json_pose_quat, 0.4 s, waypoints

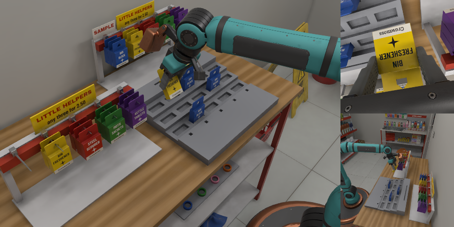R 638 -57 221, 34 -12 -93, 36 93 1, 57. Camera 313 716 854, 28 -68 -68, -91 -40 2
{"arm": {"position": [0.638, -0.057, 0.221], "rotation": [0.183, 0.181, 0.966, -0.029], "gripper": 0.057}}

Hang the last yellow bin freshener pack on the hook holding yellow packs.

{"arm": {"position": [0.657, 0.109, 0.234], "rotation": [0.294, 0.170, 0.939, -0.049], "gripper": 0.055}}
